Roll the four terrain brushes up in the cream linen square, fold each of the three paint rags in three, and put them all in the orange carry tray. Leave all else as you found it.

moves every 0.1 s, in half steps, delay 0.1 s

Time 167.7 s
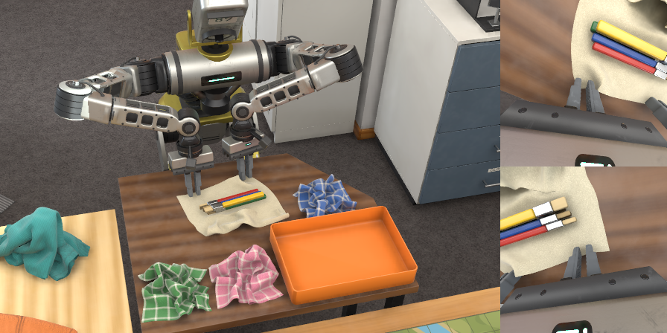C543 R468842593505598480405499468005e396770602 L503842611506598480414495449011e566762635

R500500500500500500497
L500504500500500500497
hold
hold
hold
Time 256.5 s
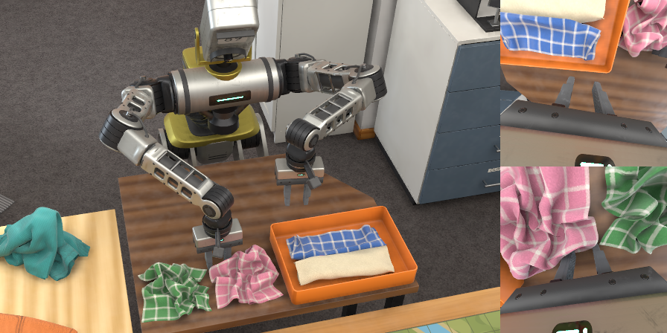C543 R486843532500600500404500473032e429769572 L534815559500600500400500490035e579764615

R487506531
R487506534
R485506535
R485506535
R487506531
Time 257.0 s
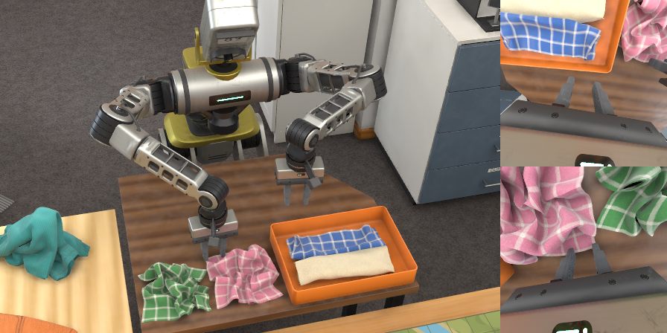C543 R483843540500600499404500473032e423767573 L534815559500600500400500490035e579764615

R492506523
R493506515
R496506508
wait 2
R497508502
R497510502
R497510502501500502495
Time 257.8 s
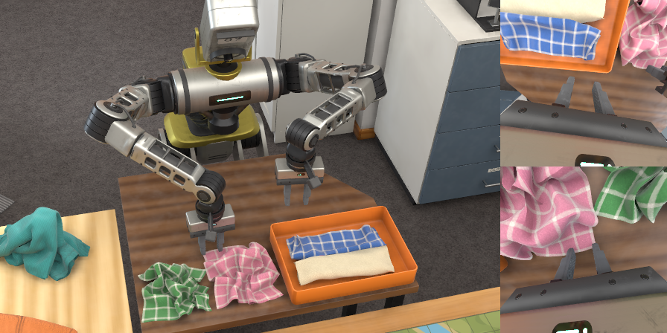C543 R482843544500600499404500473032e420765575 L534815559500600500400500490035e579764615

R495508503
R495508503501500502495
R492508503
R492508503501500502494
R492506503
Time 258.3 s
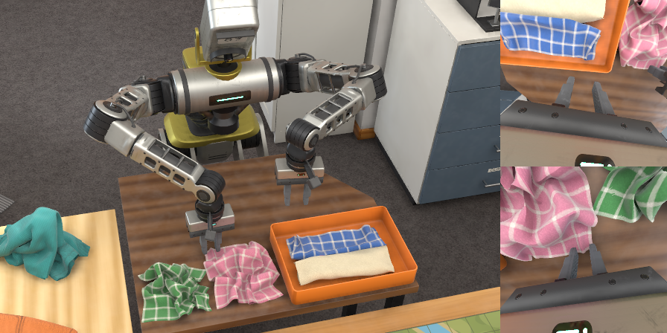C543 R481843544500600499404500473022e420765575 L534815559500600500400500490035e579764615

R494508502501500502495
R494508502
R491508501501500502496
hold
R491508501501500502495
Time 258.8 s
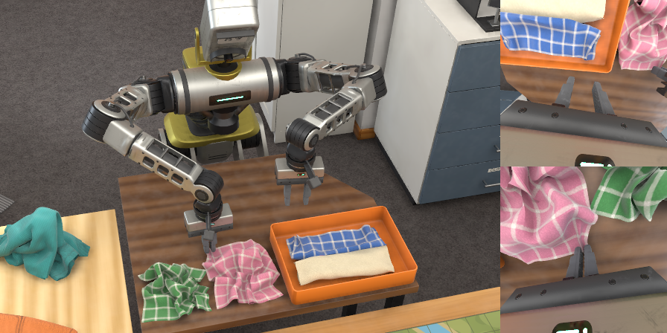C543 R480843544500600499404500473005e419765575 L534815559500600500400500490035e579764615

hold
R494506502
R494508502
hold
hold
R489502505503502500500 L492502499500502500500
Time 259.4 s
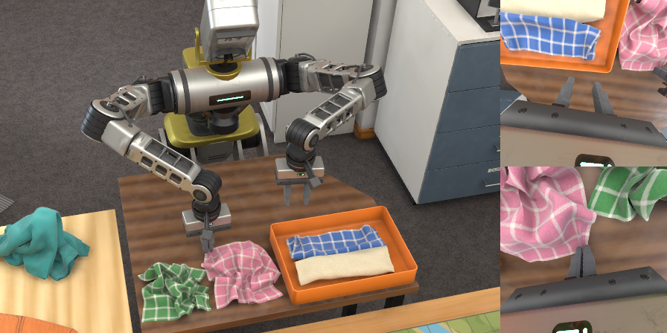C543 R479843544500600499404500473002e418765575 L534815559500600500400500490035e579764615

R481496511503504500500 L480502499
R471486518501506502500e468500510 L466504500500504500500
R466476524501506502500e455506512 L457506501500506500500
R462480526503508500500 L451510500500506500500
R459488529500510500500 L451510500500506500500
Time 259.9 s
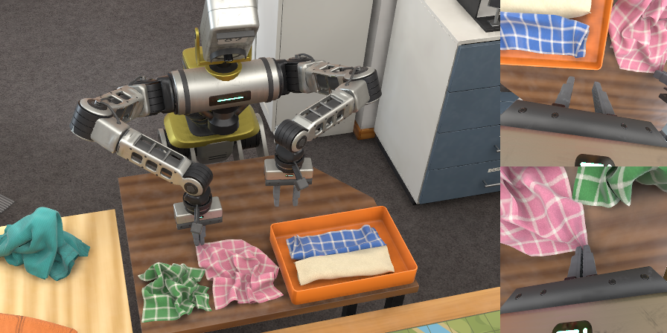C543 R473839548500600501403500477002e411766577 L526816559500600500400500494035e575764613

R457492530500510500500 L453510499e469496487
R457492530500510500500 L452510502500504500500
R456496531501512502500 L452512502500504500500
R459496532501512502500e453518521 L455514502500504500500
R467498526500510500500e458522517 L465512503
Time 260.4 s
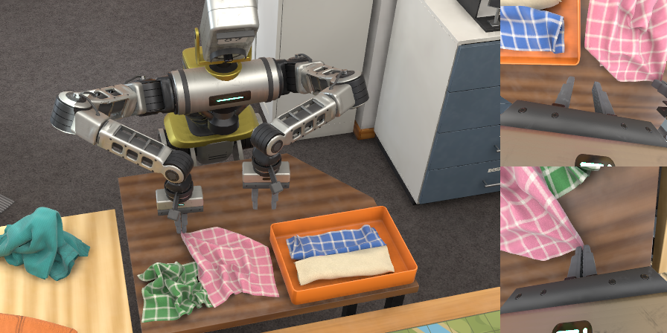C543 R461837557499600501401499487002e398765583 L513819559500600500400500498035e567764609

R477500516500506500500 L477508502498502501500
R489500508 L490504500
hold
R500500500
hold
L500502500
L496508505500506500500
